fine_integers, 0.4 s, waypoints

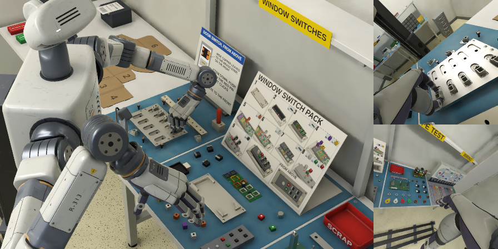R 349 -395 545, 0 0 -100, 100 0 0, 96, tips 15 -12 123, 21 106 124, 4 106 125, -13 107 122, -28 104 102. L 313 490 32, -3 -4 -100, 78 62 -5, 7, tips 15 -32 124, 15 -64 125, 6 -44 66, -10 -42 59, -22 -40 54. Base. Camera 423 -1174 1392, -4 78 -63, 100 5 0
34948,-39460,54545,-22212,-22215,-1,9600,1494,-1202,12307,2112,10563,12425,395,10632,12533,-1255,10667,12163,-2812,10436,10223,31340,48978,3163,-13587,-28166,770,718,1503,-3176,12418,1526,-6385,12504,641,-4403,6634,-959,-4165,5929,-2158,-4046,5401,0,0,0

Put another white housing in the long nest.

34964,-39459,54489,-22208,-22216,0,9600,1492,-1200,12307,2112,10562,12425,393,10631,12533,-1256,10666,12164,-2813,10435,10224,31371,48957,3208,-13562,-28147,887,1478,1498,-2613,12432,1516,-6925,12537,632,-4403,6624,-959,-4061,5983,-2139,-4051,5403,5,-3,-4
